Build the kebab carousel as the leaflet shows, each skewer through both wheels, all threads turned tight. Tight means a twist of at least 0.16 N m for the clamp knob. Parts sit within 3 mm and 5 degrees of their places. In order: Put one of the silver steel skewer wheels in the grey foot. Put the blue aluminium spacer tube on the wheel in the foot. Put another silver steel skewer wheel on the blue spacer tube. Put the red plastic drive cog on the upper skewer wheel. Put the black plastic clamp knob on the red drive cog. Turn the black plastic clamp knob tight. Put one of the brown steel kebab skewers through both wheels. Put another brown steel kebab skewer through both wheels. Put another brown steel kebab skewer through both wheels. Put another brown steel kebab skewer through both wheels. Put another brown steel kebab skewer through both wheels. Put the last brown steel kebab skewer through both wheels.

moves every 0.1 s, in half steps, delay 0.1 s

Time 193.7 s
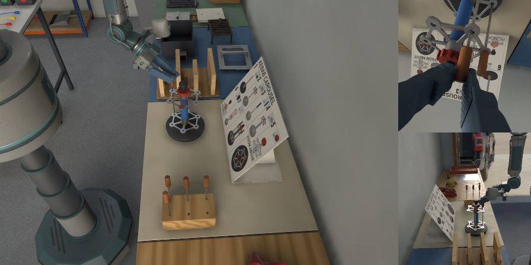C549 R479676474574564481526499597014e423540481

R496508500
R498506498
R498508498
R498508498
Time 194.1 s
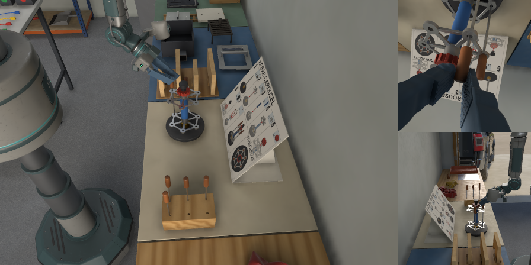C549 R479678474575564481526499597014e424542482

R498508500
R498508500
R500508500
R500508500
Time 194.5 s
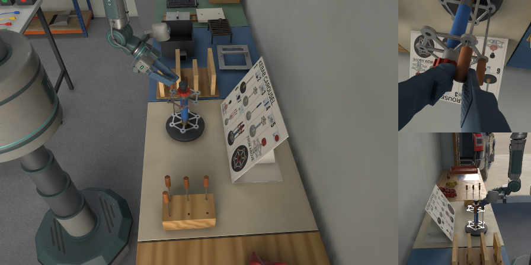C549 R479680474575564481526499597014e424544482

R498508498
R498508498
R498508498
R498506498
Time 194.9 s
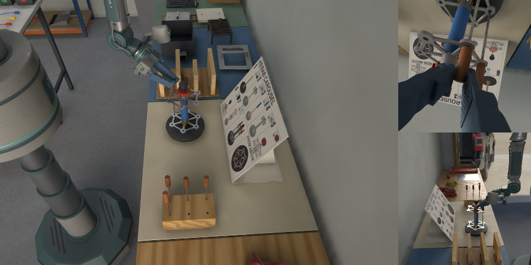C549 R479683474575564481526499597014e425547483

hold
hold
R498500500498500500514
hold
hold
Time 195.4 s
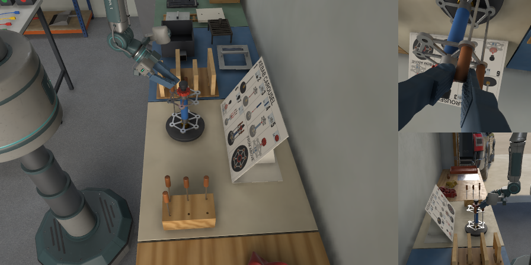C549 R479683474575563480526500597015e425547483

hold
hold
hold
R498496498
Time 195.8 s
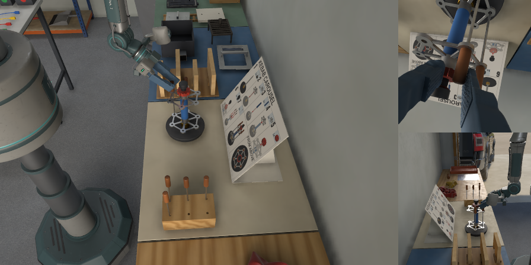C549 R479683474575563480526500597028e425547483

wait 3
R492488503
R483476507
R469462511
R459454506
